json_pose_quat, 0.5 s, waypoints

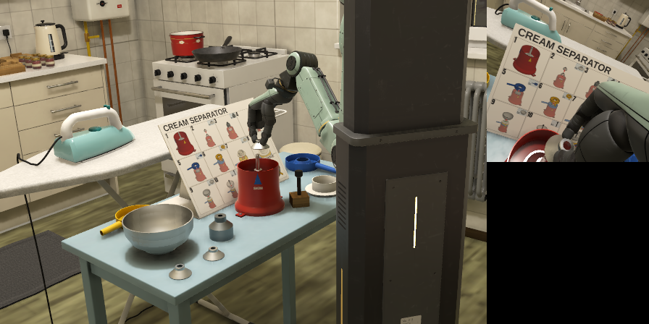R 492 150 213, -8 18 -98, 91 41 0, 8, tips 20 38 148, 21 75 150, 8 54 76, -13 51 67. Base. Camera -1189 544 723, 93 -19 -32, -22 -98 -5
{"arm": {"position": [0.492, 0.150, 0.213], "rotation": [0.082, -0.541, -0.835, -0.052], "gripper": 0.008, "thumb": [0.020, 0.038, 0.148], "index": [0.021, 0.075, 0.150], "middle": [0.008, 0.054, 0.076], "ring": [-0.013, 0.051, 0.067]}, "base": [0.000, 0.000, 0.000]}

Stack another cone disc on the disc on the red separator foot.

{"arm": {"position": [0.482, 0.161, 0.208], "rotation": [0.085, -0.531, -0.842, -0.051], "gripper": 0.000, "thumb": [0.020, 0.041, 0.147], "index": [0.021, 0.072, 0.149], "middle": [0.008, 0.054, 0.078], "ring": [-0.013, 0.051, 0.069]}}
